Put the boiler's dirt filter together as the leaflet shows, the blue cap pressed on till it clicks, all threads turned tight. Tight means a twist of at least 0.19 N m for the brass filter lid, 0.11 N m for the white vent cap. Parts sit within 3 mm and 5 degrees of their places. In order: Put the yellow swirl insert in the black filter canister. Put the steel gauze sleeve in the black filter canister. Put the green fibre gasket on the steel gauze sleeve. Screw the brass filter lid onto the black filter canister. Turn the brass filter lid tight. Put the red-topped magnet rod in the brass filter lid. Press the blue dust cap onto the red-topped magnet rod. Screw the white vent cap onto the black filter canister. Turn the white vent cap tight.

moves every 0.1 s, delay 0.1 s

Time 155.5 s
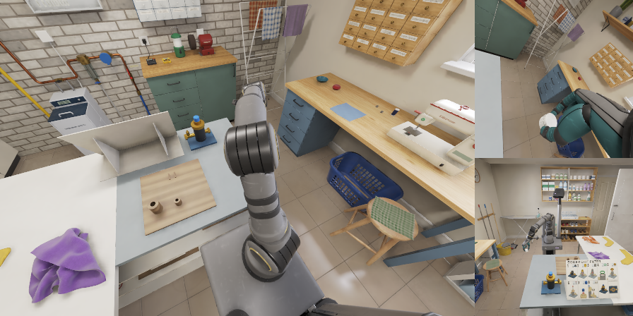C550 R519613399500600500548500588010t513524604i513555605m505538553e502552298 E474550

B479480548
B476477554
B474474560
B472471566
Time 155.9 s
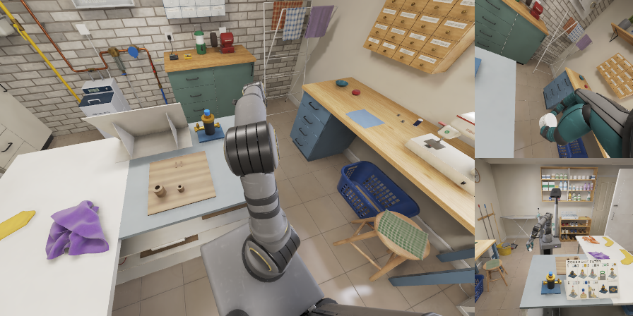C550 R519613399500600500548500588010t513524604i513555605m505538553e502552298 E474550

B470469571
B467467576
B466465580
B465464583
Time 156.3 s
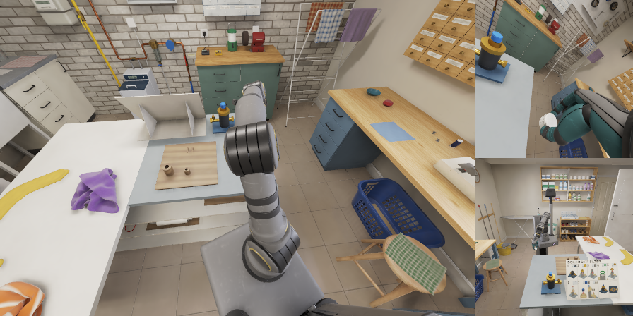C550 R519613399500600500548500588010t513524604i513555605m505538553e502552298 E474550

B464462586
B462461589
B461460591
B461459592
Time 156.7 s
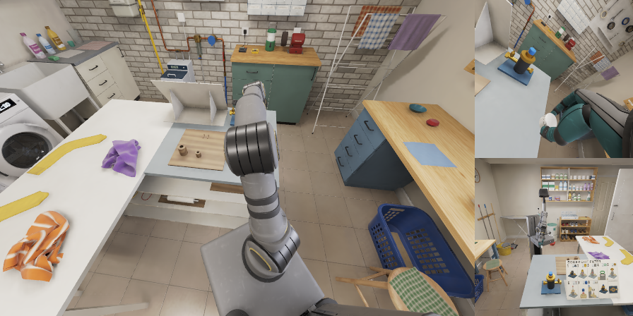C550 R518613399500600500548500588010t513524604i513555605m505538553e502552298 E474550

B461459593
B461458593
B462459593
B462459592
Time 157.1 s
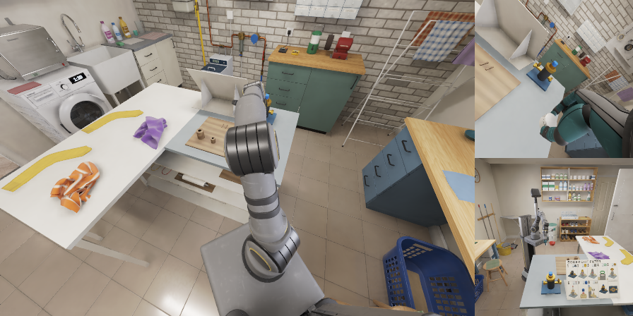C550 R518613399500600500548500588010t513524604i513555605m505538553e502552298 E474550

B462460590
B463461588
Rt501516495 B464463585
B466464582
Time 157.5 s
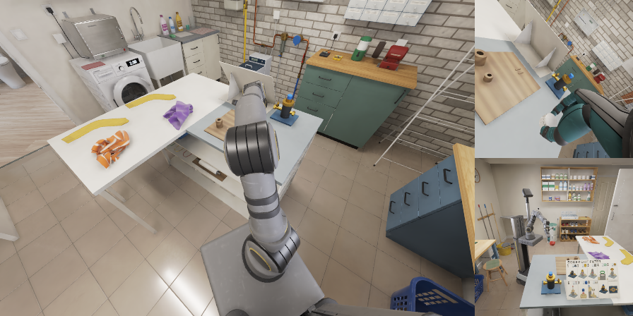C550 R518613399500600500548500588010t513524604i513555605m505538553e501552298 E474550

B467466578
B469468573
B470471568
B473473563
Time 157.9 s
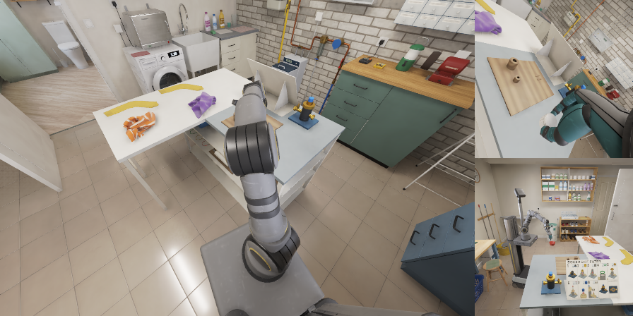C550 R518613399500600500548500588010t513524604i513555605m505538553e501552298 E474550

B475475558
B478478552
B480481546
B483484539
